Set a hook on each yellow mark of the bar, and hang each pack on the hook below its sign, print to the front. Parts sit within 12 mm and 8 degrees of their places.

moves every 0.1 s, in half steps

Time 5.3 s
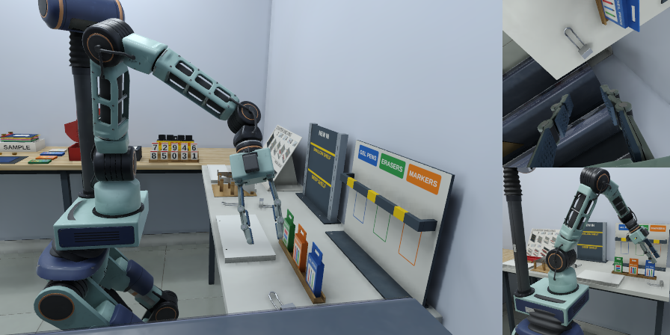C515 R512583408520580444598479506052e420485443

R551568505480454522500e563542453
R538560498482462520500e551536464
R526548495486470518500e537530474
R513530495491482511500
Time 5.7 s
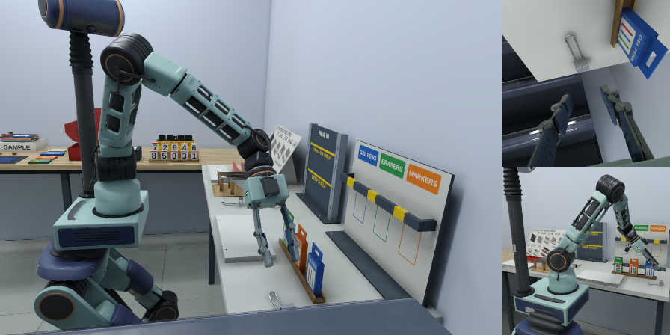C515 R521596408525576440593498536052e432493435

R504512496496492504500
hold
hold
hold
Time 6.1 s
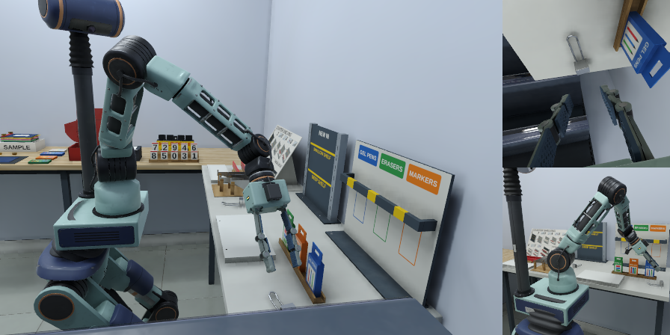C515 R522598408525576440592500539052e433494434

hold
hold
R500500498
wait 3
R502518496
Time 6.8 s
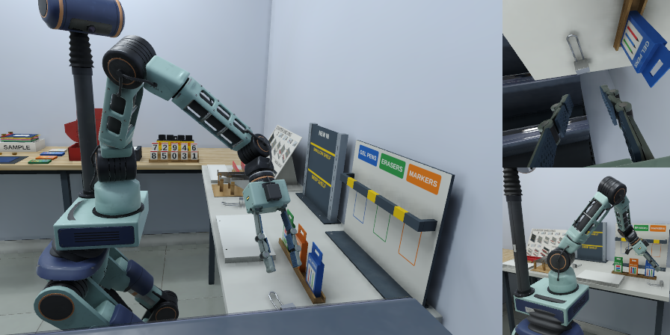C515 R522597408525576440592500539052e433494434

R505536491
R507554489
R507560487500498500500
R506562485e527538469
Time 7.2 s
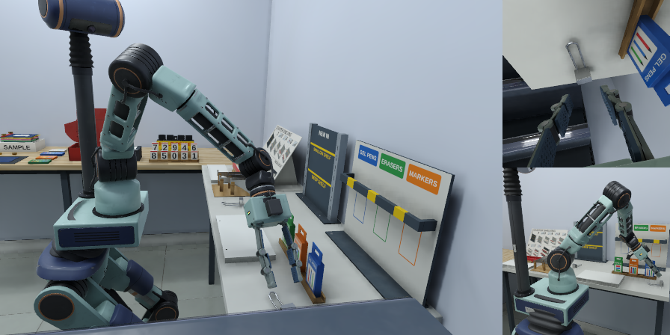C515 R523608405525576440592500539052e438499430

R507556487500498502500e525538471
R505544489e520530480
R505530491
R501514494
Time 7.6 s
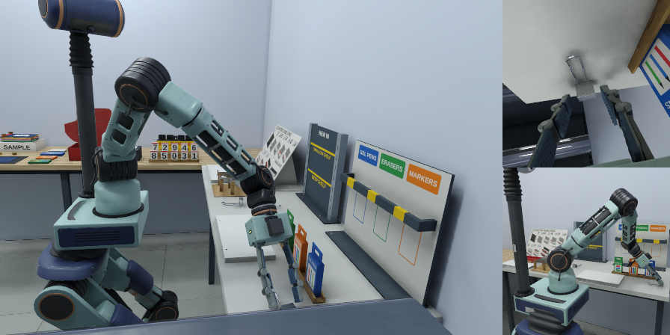C515 R524618403525576440592501540052e443506425

hold
hold
hold
R500500502500500500460
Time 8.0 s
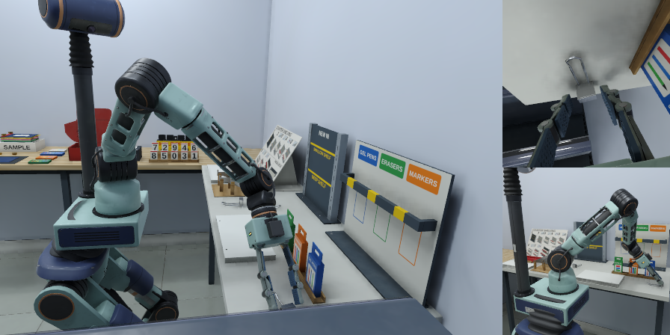C515 R524618403525576440592501540052e443506425

R500500502500500500460
R500500500500500500460
R500500500500500500460
hold
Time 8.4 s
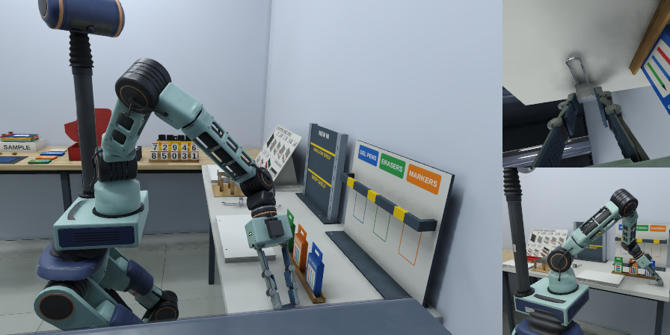C515 R524618403525576440592501540031e443506425

hold
R500496500
R502478500500498500500
R504456502502494500500
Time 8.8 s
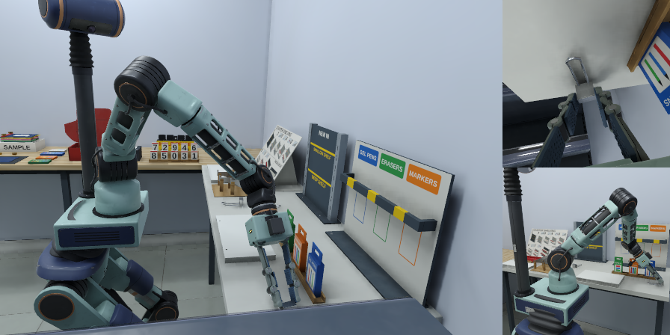C515 R524616403525576440591501541031e442505426

R515432506506480503500
R527418511509466505500e439460511
R544408517511454505500e438470501
R559406524510448503500e445484490
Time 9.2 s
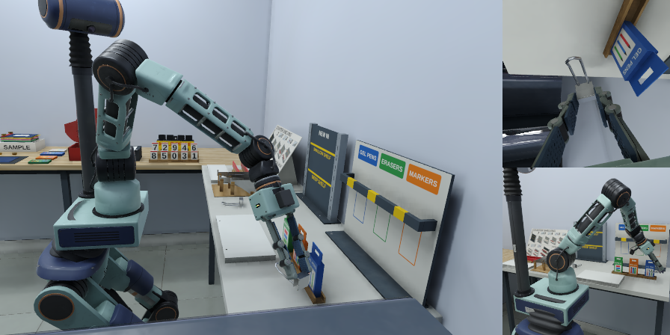C515 R532597406537581455577500564031e431497428

R571410529508444499500e459502478
R578416530506442495500e474520465
R584420531503442492500e489536453
R588424533501444488500e502548447
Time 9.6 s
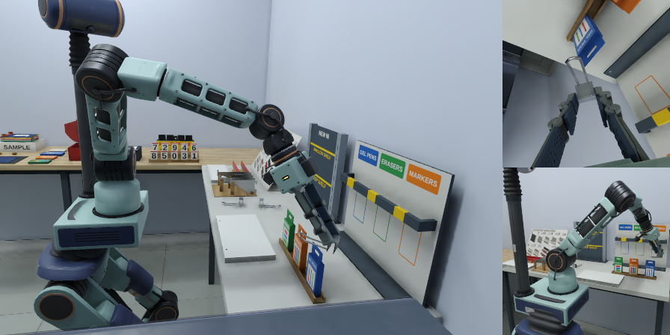C515 R549579413555581479544494590031e425501421

R590432533498444484500e517558450
R592434534496444480500e527566453
R594438536493448477500e538570460
R594444536491450475500e549572469
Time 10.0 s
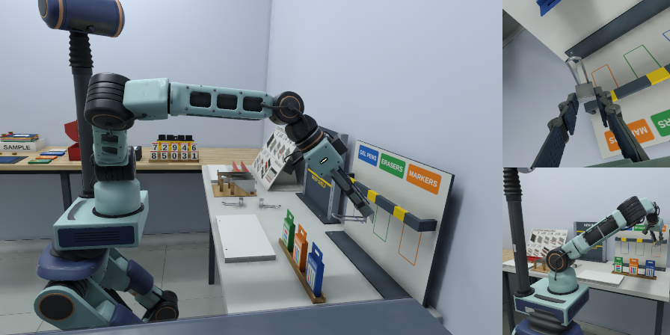C515 R569565421570572502504493600031e431515411

R590456535491456475500e554570478
R582468530491464475500e553564488
R563484523492478481500e544544499
R542496516495490490500
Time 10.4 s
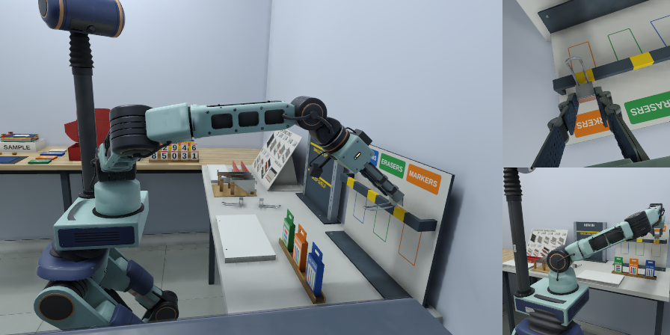C515 R585560427577562515481500598031e443528408

R521498510
R506500503
hold
hold
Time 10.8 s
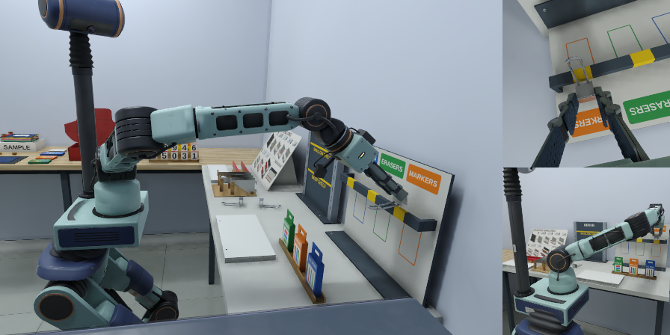C515 R587560428578561515480500598031e445529409

R504512500500498500500
R508522499500496500500
R508522499
R504514500
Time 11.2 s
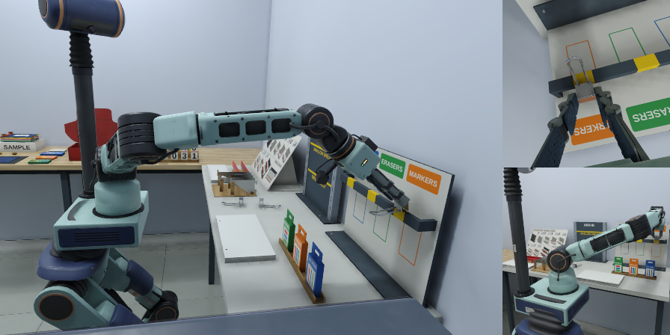C515 R588563428577561517479500598031e447531409

R502506502
R504504502
R504502502500500502500
R504500502500500504500
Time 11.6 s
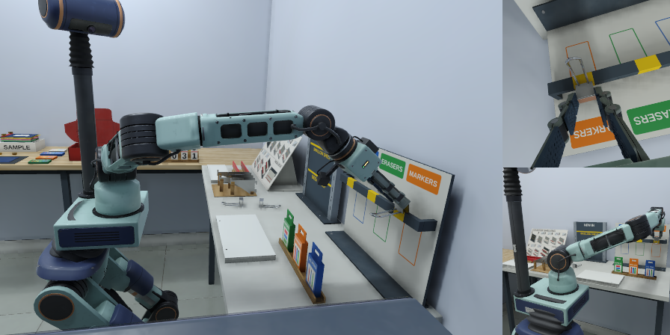C515 R589564428577562517479500598031e447531409

R504500502499500510500
R506502501498500514500
R506506501496500517500
R504508502496500517500
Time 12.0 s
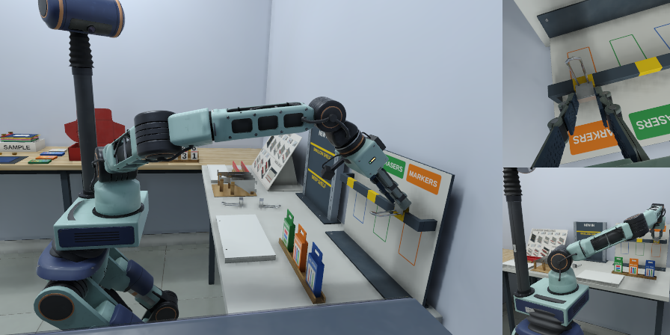C515 R590565428570570516478500598031e453531414

R504512502496500517500
R504514500497502512500
R502514500497502508500
R500510500498500504500
